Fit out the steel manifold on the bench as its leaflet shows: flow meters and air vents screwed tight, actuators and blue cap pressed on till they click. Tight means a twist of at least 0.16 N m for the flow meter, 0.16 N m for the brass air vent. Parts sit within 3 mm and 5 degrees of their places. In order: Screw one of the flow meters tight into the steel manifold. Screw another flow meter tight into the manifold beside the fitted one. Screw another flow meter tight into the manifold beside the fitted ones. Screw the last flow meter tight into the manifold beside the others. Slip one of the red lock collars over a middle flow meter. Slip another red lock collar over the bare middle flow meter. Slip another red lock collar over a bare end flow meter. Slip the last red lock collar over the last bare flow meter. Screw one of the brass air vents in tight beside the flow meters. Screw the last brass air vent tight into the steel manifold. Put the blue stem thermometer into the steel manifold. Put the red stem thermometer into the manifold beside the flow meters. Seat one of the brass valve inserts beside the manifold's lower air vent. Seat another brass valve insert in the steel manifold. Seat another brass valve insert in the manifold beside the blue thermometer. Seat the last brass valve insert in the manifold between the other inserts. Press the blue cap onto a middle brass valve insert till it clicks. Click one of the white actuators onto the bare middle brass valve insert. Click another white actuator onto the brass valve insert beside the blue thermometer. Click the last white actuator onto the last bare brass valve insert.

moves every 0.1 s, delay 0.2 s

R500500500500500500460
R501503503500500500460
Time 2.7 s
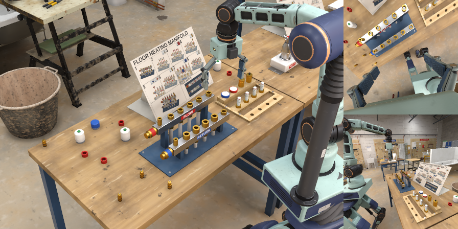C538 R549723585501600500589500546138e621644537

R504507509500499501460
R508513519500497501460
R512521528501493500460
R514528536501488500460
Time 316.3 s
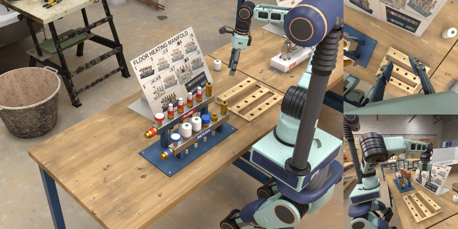C538 R569769687487599500509501600055e653698645

R491516555501514500500e468516518
R491516556502515500500e466518517
R491516555502515500500e463520516
R491517554502514500500e459522514
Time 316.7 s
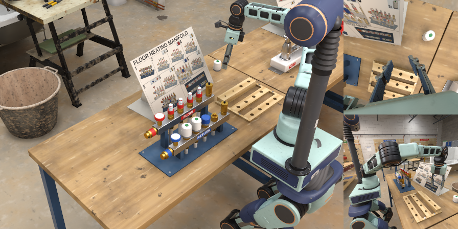C538 R565776712487599502530502595055e638706654

R491519552502512500500e454525512
R492520546502509500500e451526509
R494517532502506500500e463521504
R497513518
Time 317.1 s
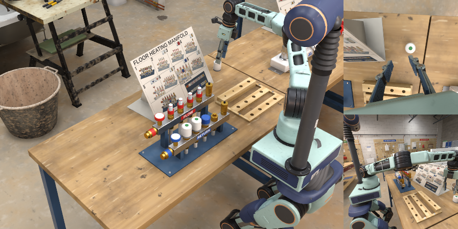C538 R561784734488599505547501588055e617717659

R499507509
hold
hold
hold
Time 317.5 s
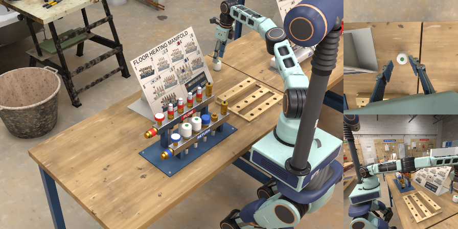C538 R560788741488599506550500586055e610721660

R500504502
R501510504501500500500
R500516503
R501518502
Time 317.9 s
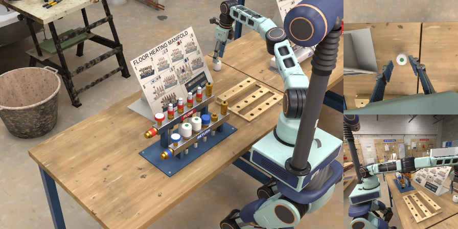C538 R560790742488599507551500586055e610722660

R500516500
R500511500
R500505500
hold
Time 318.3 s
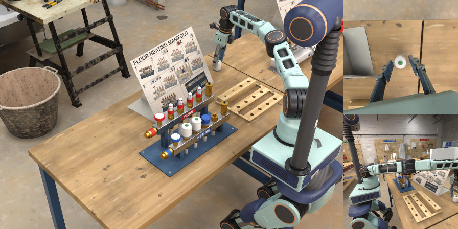C538 R560797743488599508550499586055e610725660

hold
R500500500500500500460
R500500500500500500460
R500500500500500500460
R500500500500500500460
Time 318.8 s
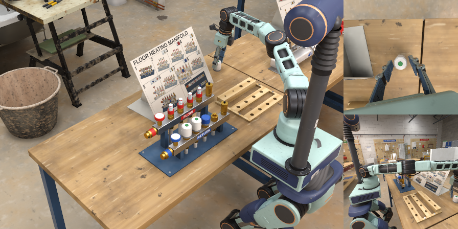C538 R560797743488599508551499586052e610725660

R500500500500500500490
R500500500500500500490
R500500500500500500490
hold
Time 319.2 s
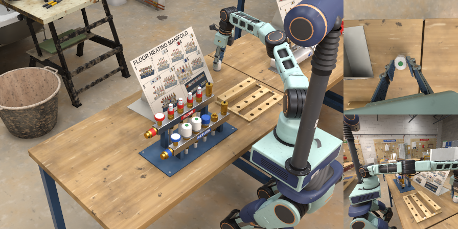C538 R560798743488599508550499586039e610725660

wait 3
R501492497
R501483492500499500500
R501473478500498501500
R501468464499496501500e542471494
R501467454499493500500e543470489
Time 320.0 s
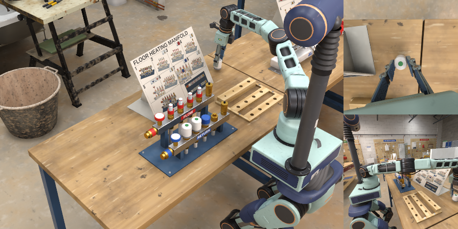C538 R560791738488599508549499587039e618719660

R499470448499491500500e539471487
R498473445498490500500e534474485
R498474443498489500500e529476485
R497476443498489500500e524478485
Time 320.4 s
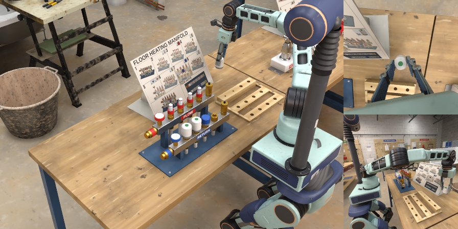C538 R560778716487599507538498592039e636705654

R496477442498488500500e521478484
R496479442498488500500e518481484
R496481442498489500500e516483485
R496482441499489500500e514484485
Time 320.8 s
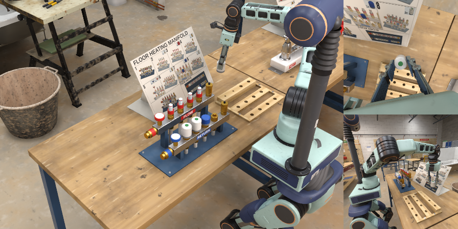C538 R559768691487599505522498597039e646695647

R495482441499489500500e511485486
R494483440498489500500e508487488
R494484441498489500500e505488490
R493486440499488500500e503489491
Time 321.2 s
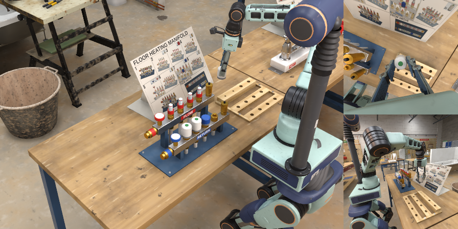C538 R558761666486599503507498600039e652688640

R493487439499488500500e501490492
R492489439498489500500e497491494
R491491439498489500500e493491497
R489495439499489500500e488491499
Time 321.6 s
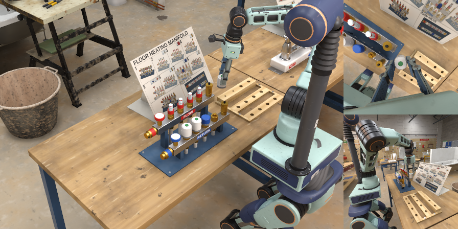C538 R555755636487599500488499599039e652683636

R488500442499490500500
R487509452498493500500
R486517465498496501500
R488519484
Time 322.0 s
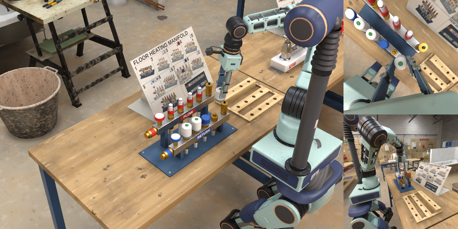C538 R551757615488599498477499597039e645678635

R491516498499499501500
R495509502
hold
hold
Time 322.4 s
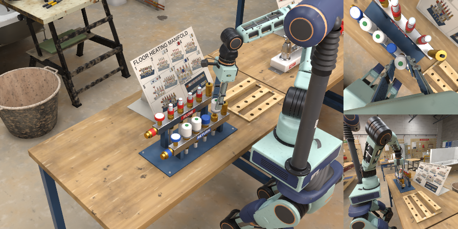C538 R547764612487599497475500597039e639677637

R499503501
R498506502500499500500
R498506501
R499506500
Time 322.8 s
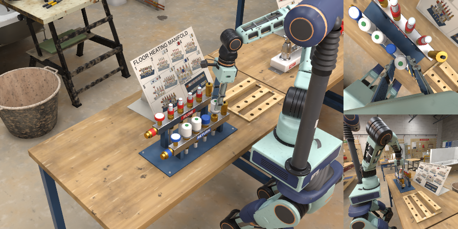C538 R547765612487599497474500597039e639678637

R500510500
R500513500e497504505
R500515500
R501514500
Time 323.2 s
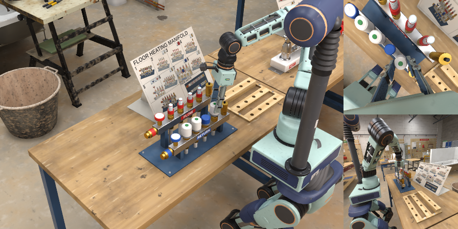C538 R546769612487599497474500597039e637678638

R500511500
R500509500
hold
hold
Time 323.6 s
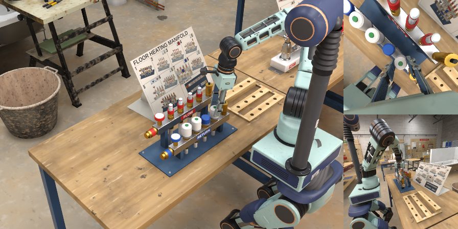C538 R547772612486599497474499597039e637679639

R499503500
R500498500
R500497500
hold
hold
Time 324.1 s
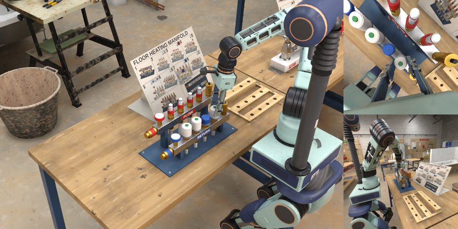C538 R547772612487599497474500597039e637679639

R499498500500500500510
R499499500500500500509
hold
hold
hold
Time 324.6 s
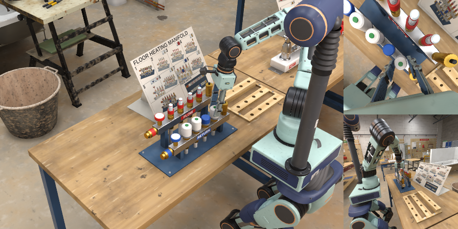C538 R546772612487599497474499597048e637678639

hold
R500494500
R500486500499500499522
R501473500
R500461500500501499500e506495494
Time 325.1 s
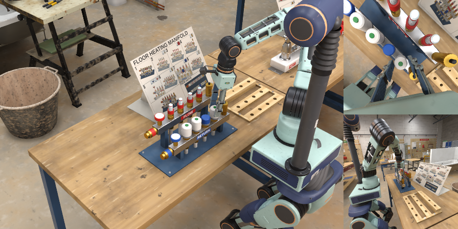C538 R547770612487599497474500597048e637678638

R500453500501501497500e500491492
R500450500501500495500e493487490
R500448500501499494500e489484488
R500448500501500494500e487483487
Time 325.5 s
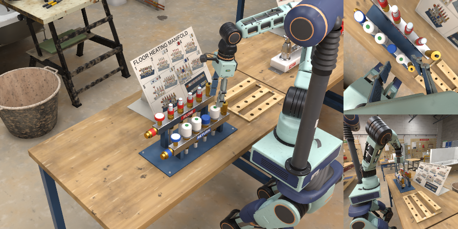C538 R547753612490599497475500597070e638674635

R499451499501500494500e485484488
R499457499502500495500e485486489
R500470500501500496500e490490491
R500483500
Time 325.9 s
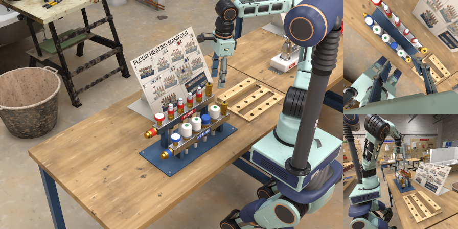C538 R547730612498600499475500597070e633668629

R500496500
R500504500
R500505500
hold
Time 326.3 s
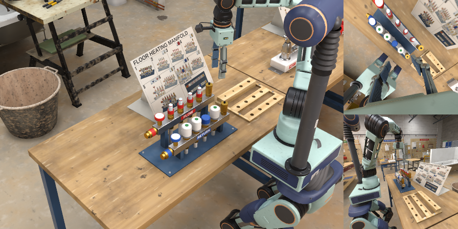C538 R547725612500600499475501597070e632667628

hold
hold
hold
hold
